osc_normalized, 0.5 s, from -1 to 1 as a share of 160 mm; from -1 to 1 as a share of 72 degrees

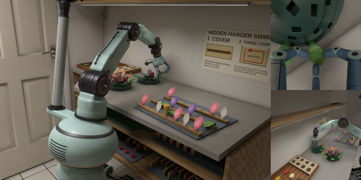R 679 30 53, 36 -10 -93, 93 13 34, 39, tips 0 -26 132, 25 15 132, -23 14 133. Base. Camera -830 -818 499, 77 55 -32, 59 -81 2

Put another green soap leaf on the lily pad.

[0.002, 0.001, -0.026, 0.000, 0.000, 0.000, 0.66, 0.000, 0.000, 0.000, 0.000, 0.000, 0.000, 0.013, -0.003, -0.003, 0.000, 0.000, 0.000]
